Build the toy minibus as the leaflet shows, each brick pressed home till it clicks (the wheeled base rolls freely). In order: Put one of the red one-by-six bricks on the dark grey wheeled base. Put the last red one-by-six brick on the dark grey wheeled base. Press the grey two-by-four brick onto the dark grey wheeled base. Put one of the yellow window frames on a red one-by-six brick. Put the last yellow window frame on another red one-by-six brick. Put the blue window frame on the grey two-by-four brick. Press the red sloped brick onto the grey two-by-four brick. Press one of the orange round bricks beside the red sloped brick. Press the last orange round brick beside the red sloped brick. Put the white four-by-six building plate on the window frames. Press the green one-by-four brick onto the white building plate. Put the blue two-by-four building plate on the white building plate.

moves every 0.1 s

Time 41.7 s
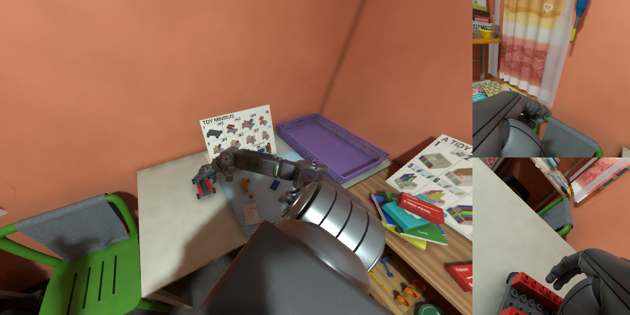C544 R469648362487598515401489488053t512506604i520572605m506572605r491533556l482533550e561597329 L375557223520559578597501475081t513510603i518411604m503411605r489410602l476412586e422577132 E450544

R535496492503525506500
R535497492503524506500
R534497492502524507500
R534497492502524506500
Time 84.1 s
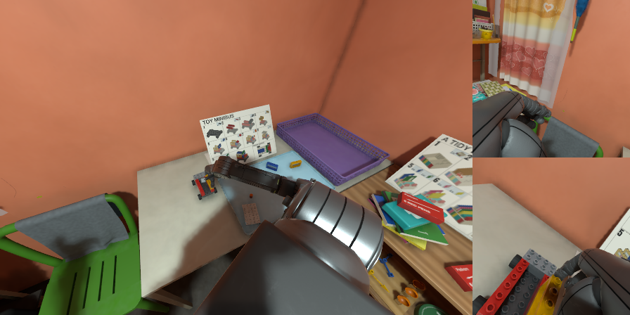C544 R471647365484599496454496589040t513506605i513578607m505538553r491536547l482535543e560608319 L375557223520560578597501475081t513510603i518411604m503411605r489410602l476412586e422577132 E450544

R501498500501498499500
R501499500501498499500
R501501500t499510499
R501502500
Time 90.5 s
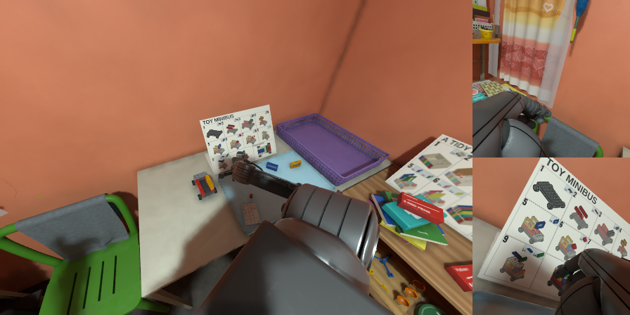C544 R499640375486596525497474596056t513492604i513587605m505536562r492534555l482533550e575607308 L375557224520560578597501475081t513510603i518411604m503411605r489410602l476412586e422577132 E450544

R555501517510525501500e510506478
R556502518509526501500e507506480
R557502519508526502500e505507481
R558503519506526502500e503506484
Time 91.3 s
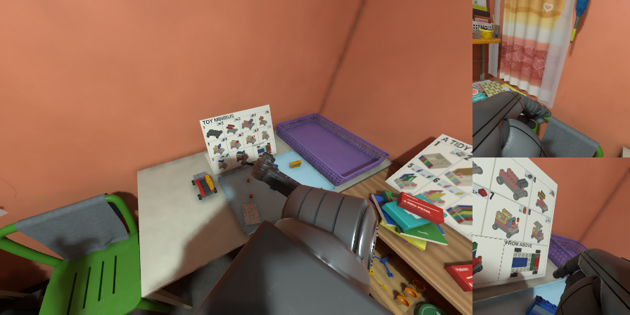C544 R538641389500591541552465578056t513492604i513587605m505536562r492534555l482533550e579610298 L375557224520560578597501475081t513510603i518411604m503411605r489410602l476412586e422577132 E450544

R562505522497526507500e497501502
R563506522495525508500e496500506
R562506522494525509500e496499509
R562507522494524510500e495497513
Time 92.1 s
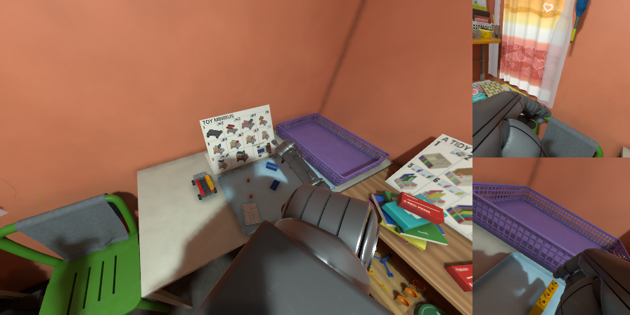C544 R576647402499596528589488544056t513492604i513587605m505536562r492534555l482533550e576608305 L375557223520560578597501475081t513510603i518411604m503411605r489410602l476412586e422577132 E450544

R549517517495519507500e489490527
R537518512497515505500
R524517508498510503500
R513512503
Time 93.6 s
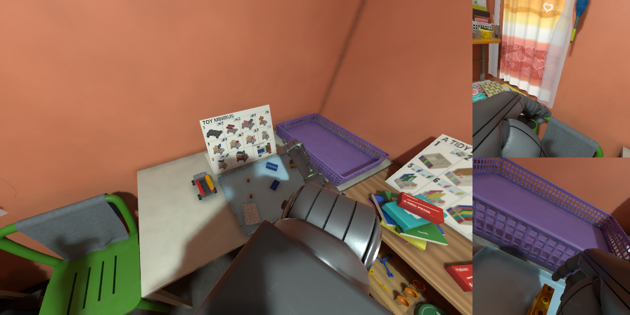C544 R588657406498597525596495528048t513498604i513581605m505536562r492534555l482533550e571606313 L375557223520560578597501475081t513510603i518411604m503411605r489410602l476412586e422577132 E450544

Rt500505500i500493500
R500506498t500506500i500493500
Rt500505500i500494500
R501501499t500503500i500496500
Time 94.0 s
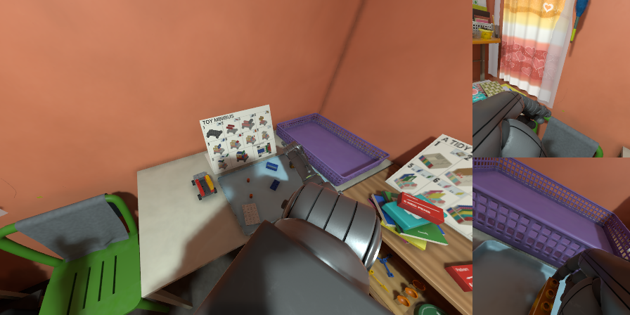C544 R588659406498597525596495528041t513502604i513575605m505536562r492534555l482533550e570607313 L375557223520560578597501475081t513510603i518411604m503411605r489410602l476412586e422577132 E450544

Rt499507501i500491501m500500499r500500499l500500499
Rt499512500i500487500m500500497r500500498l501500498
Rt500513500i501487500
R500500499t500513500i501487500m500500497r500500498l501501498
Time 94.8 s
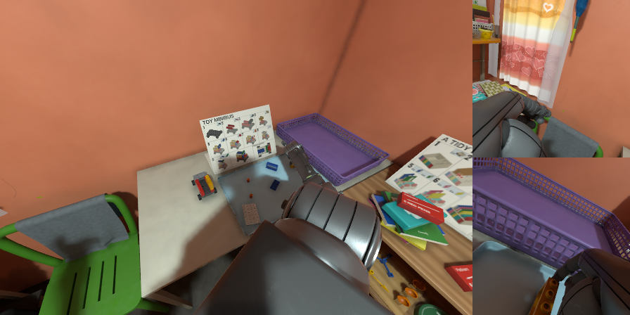C544 R588658406498597525596495528040t513503604i513574605m505536556r492534551l483533546e570607313 L375557223520560578597501475081t513510603i518411604m503411605r489410602l476412586e422577132 E450544

R501489500m500500497r500500498l500500498
R500491500
R500494499
Rt501513500m500501499r500501498l500501499
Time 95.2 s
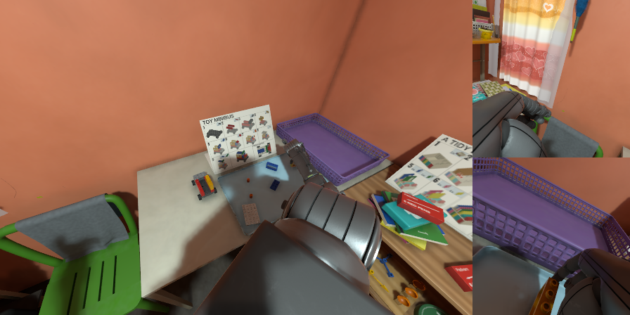C544 R588656406498597525596495528040t513503604i513574605m505536554r492534549l482533545e571606313 L375557223520560578597501475081t513510603i518411604m503411605r489410602l476412586e422577132 E450544

hold
hold
R501490499
R500479500m500501499r500501499l500501499
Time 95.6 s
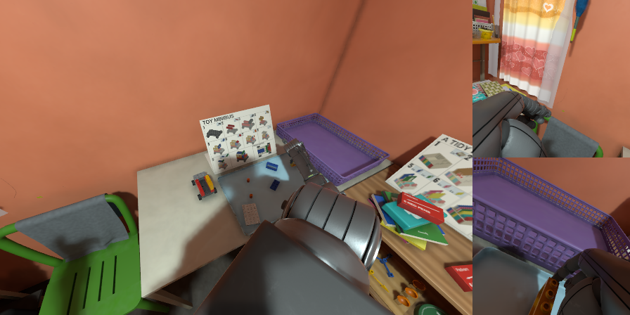C544 R588655406498597525596495528040t513503604i513574605m505537553r492535548l482534544e571606313 L375557223520560578597501475081t513510603i518411604m503411605r489410602l476412586e422577132 E450544

R496466501500498500500
R488457503500495500500e511490502
R474453506500490500500
R460454510500485500500e510485508
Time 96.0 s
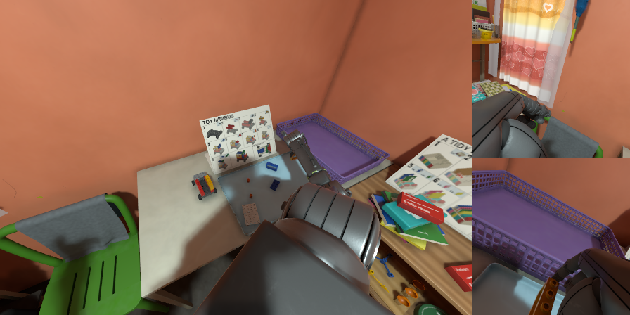C544 R583642407496597525594495534041t513503604i513574605m505538552r492536547l482535543e574604313 L375557224520560578597501475081t513510603i518411604m503411605r489410602l476412586e421577132 E450544

R447459511500480500500e511481511
R439465510500476500500e510480512
R434472508500474501500e506483512
R433477505500474501500e508478514
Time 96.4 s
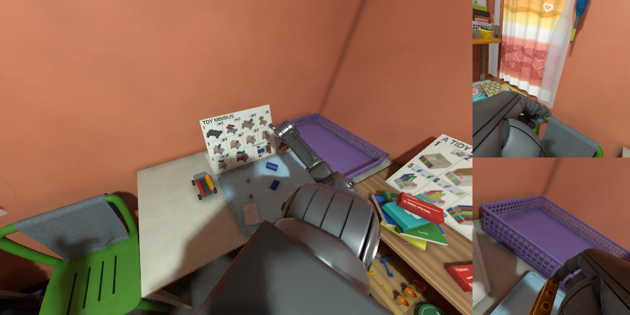C544 R565631411491597523583494556041t513503604i513574605m505538552r492536547l482535543e577598316 L375557223520560578597501475081t513510603i518411604m503411605r489410602l476412586e422577132 E450544

R433481501499474501500e511469516
R433485497499474501500e514460519
R433488493499473501500e512456520
R434491489499473501500e506464518
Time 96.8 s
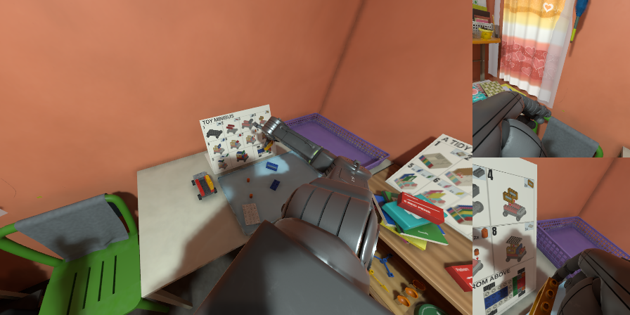C544 R543626410485597520564494577041t513503604i513574605m505538552r492536547l482535543e580588322 L375557223520560578597501475081t513510603i518411604m503411605r489410602l476412586e422577132 E450544

R434493486499473501500e500475515
R435494483499474502500e495485512
R435495479499474502500e492491511
R435496476499474502500e491495510
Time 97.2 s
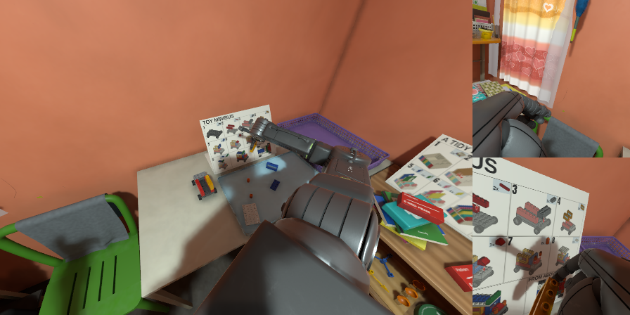C544 R522624405480597514540495592041t513503604i513574605m505538552r492536547l482535543e580581326 L375557223520560578597501475081t513510603i518411604m503411605r489410602l476412586e422577132 E450544

R435498471500473501500
R435499468500473501500
R436501464500473501500
R437502462499474502500
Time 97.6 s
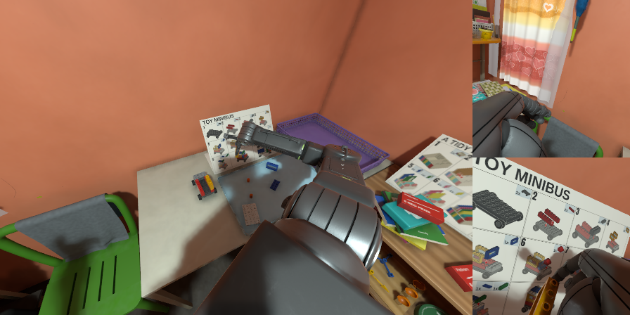C544 R502624395477597508512495599041t513503604i513574605m505538552r492536547l482535543e576582329 L375557223520560578597501475081t513510603i518411604m503411605r489410602l476412586e422577132 E450544

R438504459499474502500
R439506457499475501500
R441508454500475501500
R442509453500476501500
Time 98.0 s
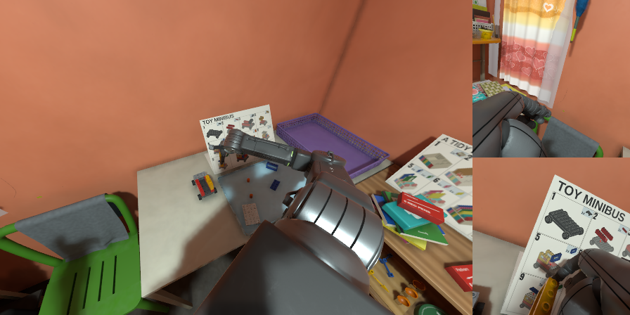C544 R483627381476597501486496599041t513503604i513574605m505538552r492536547l482535543e569588330 L375557223520560578597501475081t513510603i518411604m503411605r489410602l476412586e422577132 E450544

R444512451500477501500
R447515450499478501500
R451520452499480501500t502513500i500487499e474524496
R458525457500482502500e477522494
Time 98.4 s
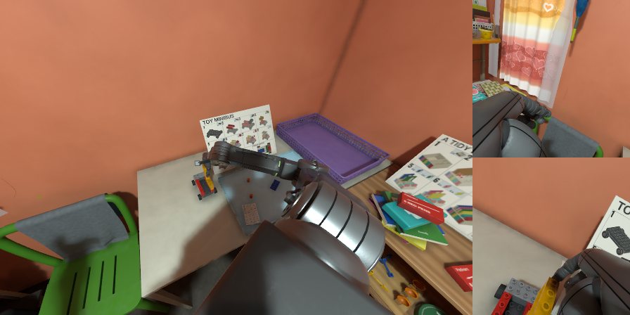C544 R467632366476597494463496593041t514503604i513574605m505538552r492536547l482535543e561596329 L375557223520560578597501475081t513510603i518411604m503411605r489410602l476412586e422577132 E450544

R470530468500487501500
R482533479500492501500
R492530490
R497525495
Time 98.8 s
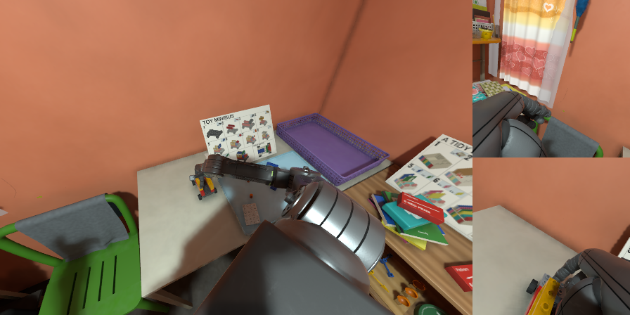C544 R460642360476597492455496589041t514502605i512574605m505538552r492536547l482535543e556602327 L375557223520560578597501475081t513510603i518411604m503411605r489410602l476412586e422577132 E450544

R500517498t499513500
hold
hold
hold
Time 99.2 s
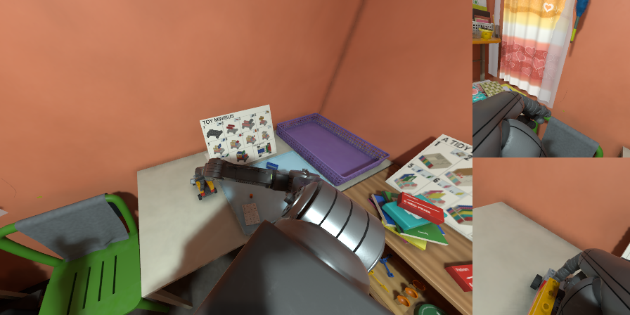C544 R460645359476597492455496589041t513502605i512574605m505538552r492536547l482535543e556604325 L375557223520560578597501475081t513510603i518411604m503411605r489410602l476412586e422577132 E450544

hold
R501500501500498500500
R501501501501497500500
R501501502501497500500
R501501501
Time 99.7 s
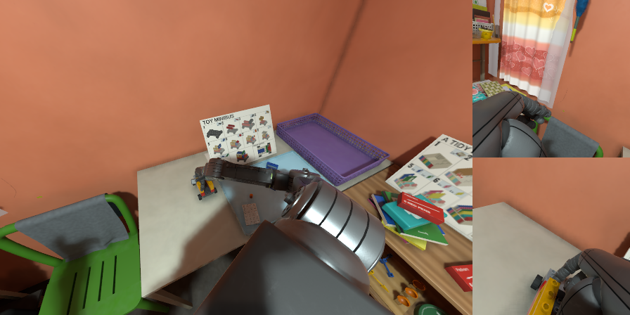C544 R460645360476597492453495588041t513502605i512574605m505538552r492536547l482535543e556603326 L375557223520560578597501475081t513510603i518411604m503411605r489410602l476412586e422577132 E450544

R501502501
R501503500500499500500
R501504500
R501504500
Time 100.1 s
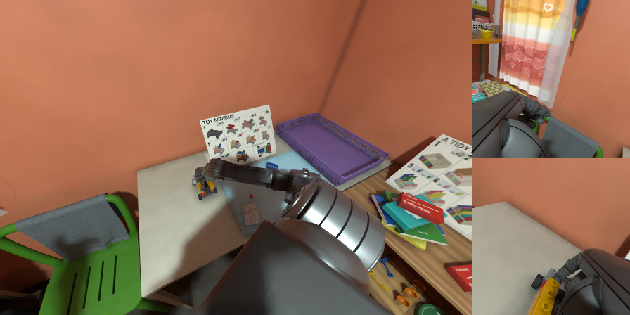C544 R460646360476597492452495587041t513502605i512574605m505538552r492536547l482535543e556603326 L375557223520560578597501475081t513510603i518411604m503411605r489410602l476412586e422577132 E450544

Rt499513500
R501501499
hold
hold
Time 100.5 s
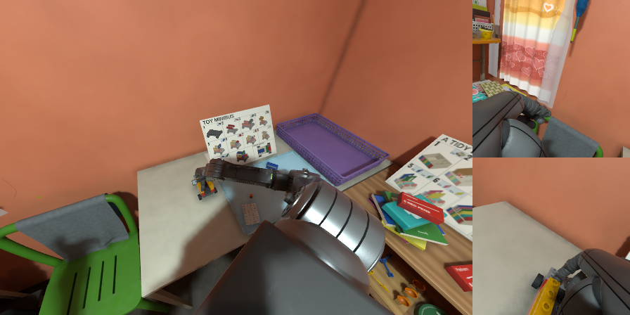C544 R460647360476597492452495587041t513503604i512574605m505538552r492536547l482535543e556604326 L375557223520560578597501475081t513510603i518411604m503411605r489410602l476412586e422577132 E450544

hold
R501500500
R501498500
R501497500
R501497500
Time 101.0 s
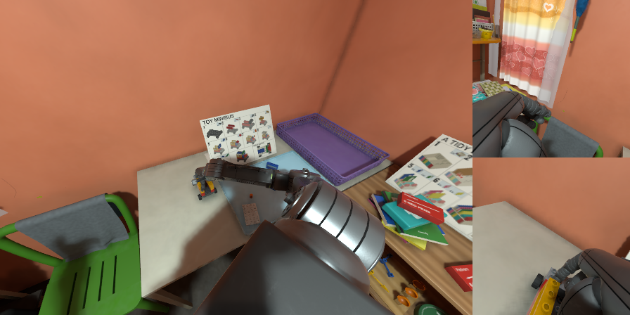C544 R460646360476597492452495587041t512503604i512574605m505538552r492536547l482535543e556603326 L375557223520560578597501475081t513510603i518411604m503411605r489410602l476412586e422577132 E450544

R502498500499501501500
hold
R502501500
R501502500
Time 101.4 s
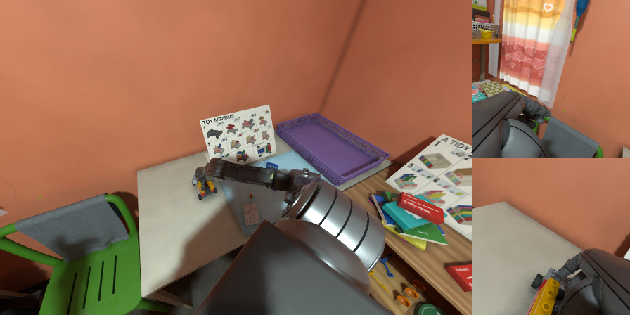C544 R461646360475597491452496588041t512503604i512574605m505538552r492536547l482535543e557603326 L375557223520560578597501475081t513510603i518411604m503411605r489410602l476412586e422577132 E450544

hold
hold
R501501499
hold
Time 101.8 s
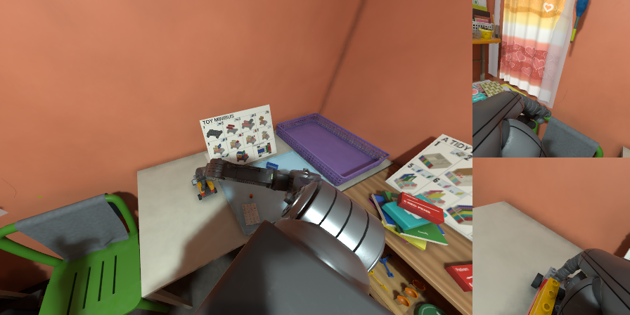C544 R461647360475597491452496588041t512503604i512574605m505538552r492536547l482535543e557604326 L375557223520560578597501475081t513510603i518411604m503411605r489410602l476412586e422577132 E450544

hold
hold
hold
R501499500
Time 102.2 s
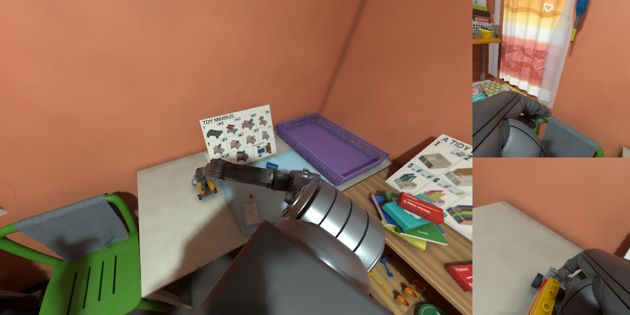C544 R461647360475596491452496588041t512503604i512574605m505538552r492536547l482535543e557604326 L375557223520560578597501475081t513510603i518411604m503411605r489410602l476412586e422577132 E450544

R500497500
R500496499499501500500
R500497499
R500499499500502501500
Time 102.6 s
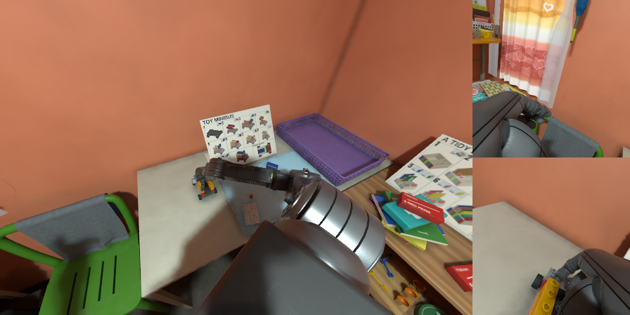C544 R460646360475596491453497588041t512503604i512574605m505538552r492536547l482535543e557603326 L375557223520560578597501475081t513510603i518411604m503411605r489410602l476412586e422577132 E450544

R501501499
R501502499
R501502499500500500500
R501502500
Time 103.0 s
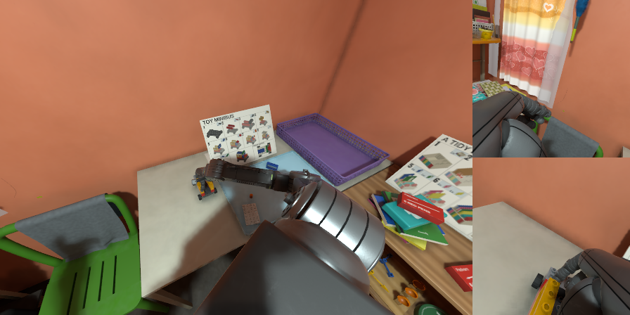C544 R460646360475596491454496589041t512503604i512574605m505538552r492536547l482535543e556604325 L375557223520560578597501475081t513510603i518411604m503411605r489410602l476412586e422577132 E450544

hold
hold
hold
R501502500t500521499i502480499m500500501
R500505500t501529497i503472496
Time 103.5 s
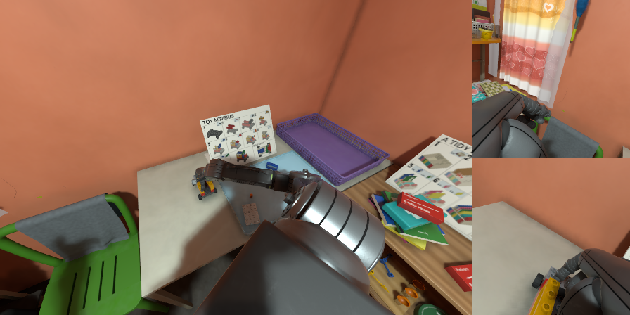C544 R460647360475596491454496589040t512503604i512574605m505538552r492536547l482535543e556604325 L375557223520560578597501475081t513510603i518411604m503411605r489410602l476412586e422577132 E450544

R500507499
R500509499t500530496i502471495
R501510499
R501510500m500500499
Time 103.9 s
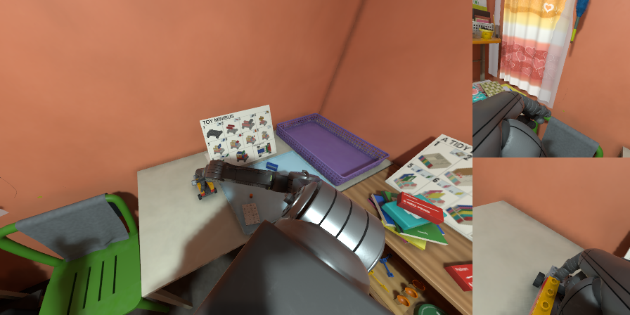C543 R460648360475596491454496589039t513504605i513573605m505538553r492536547l482535543e556605325 L375557224520559578597501475081t513510603i518411604m503411605r489410602l476412586e422577133 E450544

hold
hold
R501505499
R501504499
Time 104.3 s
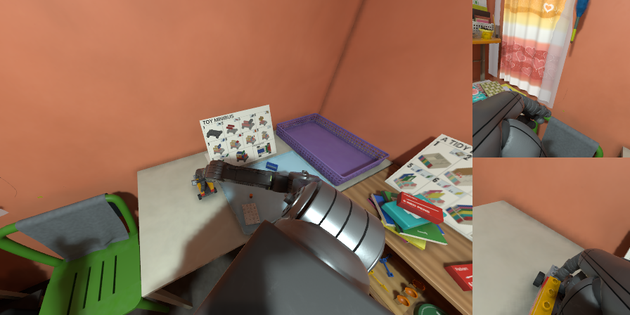C543 R460648360474596491454496589039t513504604i513573605m505538552r492536547l482535543e556605325 L375557224520559578597501475081t513510603i518411604m503411605r489410602l476412586e422577133 E450544

R501502500
R501502500
hold
hold
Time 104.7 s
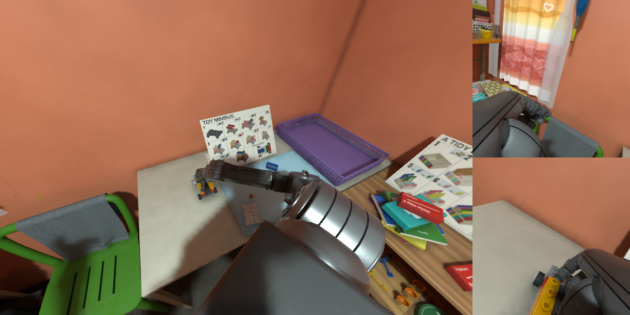C544 R460648360475596491454496589039t512504604i513573605m505538552r492536547l482535543e556605325 L375557224520559578597501475081t513510603i518411604m503411605r489410602l476412586e422577132 E450544

hold
hold
hold
R501504500
R501507500
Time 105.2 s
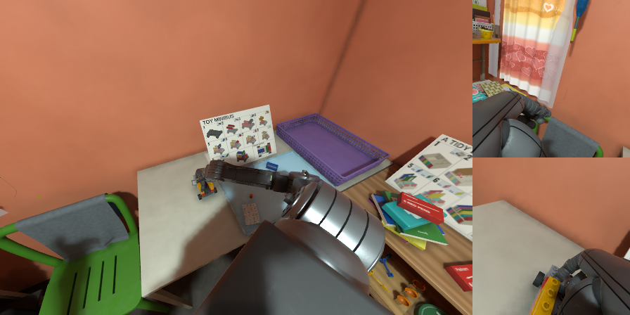C544 R460648360475596491454496589039t512504604i513573605m505538552r492536547l482535543e556605325 L375557224520559578597501475081t513510603i518411604m503411605r489410602l476412586e422577132 E450544

R501509500
R501510499
R501511499
hold
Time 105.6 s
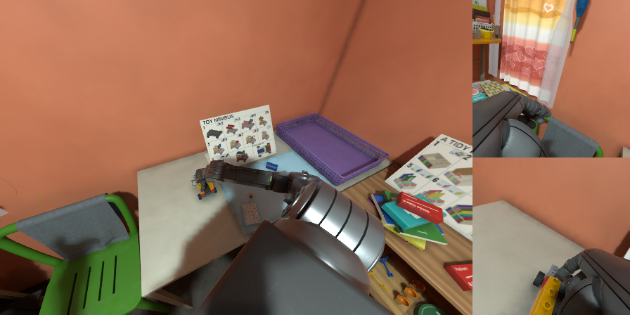C543 R460648361474596491454495589039t513504604i513573605m505538552r492536547l482535543e555605325 L375557224520559578597501475081t513510603i518411604m503411605r489410602l476412586e421577133 E450544

Rt502529496
R500508500
R501505500
R501503499
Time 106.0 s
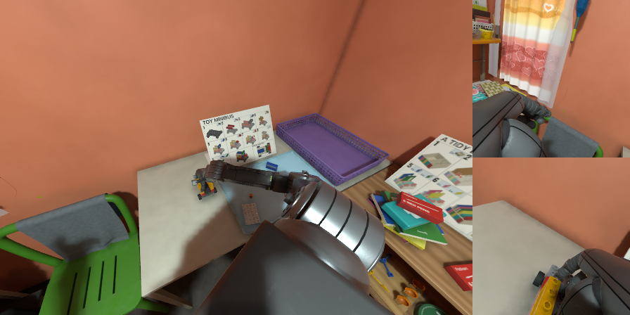C543 R460648360474596491454496589039t513504604i513573605m505538552r492536547l482535543e556605325 L375557224520559578597501475081t513510603i518411604m503411605r489410602l476412586e422577133 E450544

R501502499
hold
hold
hold
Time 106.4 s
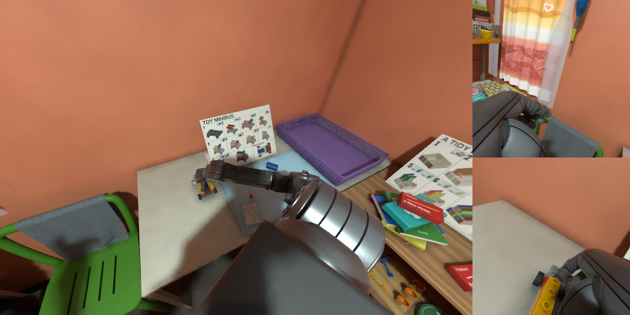C544 R460648360475596491454496589039t513503604i513573605m505538552r492536547l482535543e556605325 L375557224520559578597501475081t513510603i518411604m503411605r489410602l476412586e422577132 E450544

R500502499t501515499i501485499
R500501499t500501500i500500501
Rt500499500i500501500
R500500500t500499500i500502500
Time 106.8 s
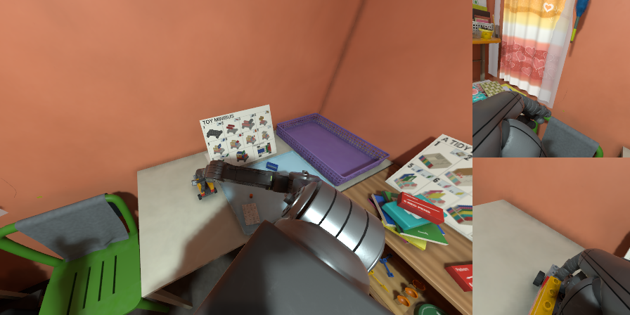C544 R460648360475596491454496589043t513501604i513576605m505538552r492536547l482535543e556605325 L375557223520560578597501475081t513510603i518411604m503411605r489410602l476412586e422577132 E450544

R501498500t500498500i500501500
R501496500t500498500i500502500
R501489499t500493500i500508500m500499504r500500501l500500501
R501482500t500491500i500510500m500500505r500498505l500498505
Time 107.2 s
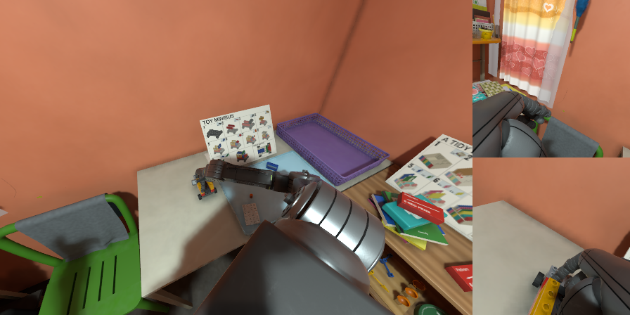C544 R460646360475596491454496589050t513497604i512581605m505538554r492536548l482535543e556604325 L375557223520560578597501475081t513510603i518411604m503411605r489410602l476412586e422577132 E450544

R505479501501499500500t500493500m500500505l500499504
R511481504503499499500m500500505r500499503l500499502
R524486509508497498500m500499504r500500502l501499502
R536491514514496496500m500499504r500500502l501499502e532474505
